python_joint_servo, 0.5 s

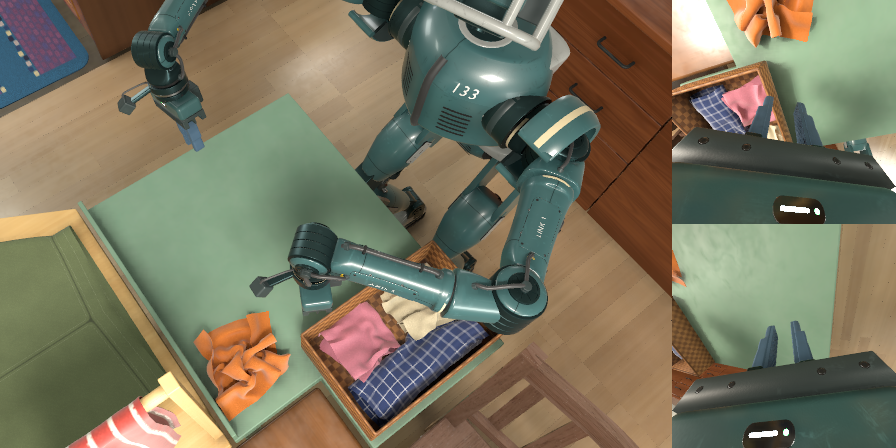R joints 101 53 -97 88 -67 81 29, 508 -242 120, 1 34 -94, 8 -94 -34, 20. L joints 100 32 -87 83 98 -99 23, 516 157 149, -1 0 -100, -48 -88 0, 30. Torso joints 247. Base. Camera 734 437 1212, -28 -31 -91, -79 61 4
right.servo_j([1.769, 0.928, -1.689, 1.533, -1.173, 1.416, 0.506])
right.gripper.move(0.020)
left.servo_j([1.740, 0.564, -1.523, 1.456, 1.702, -1.728, 0.409])
left.gripper.move(0.030)
torso.move(0.247)
base.move(0.000, 0.000, 0.000)

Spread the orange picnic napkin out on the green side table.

left.servo_j([1.733, 0.529, -1.533, 1.391, 1.704, -1.721, 0.015])
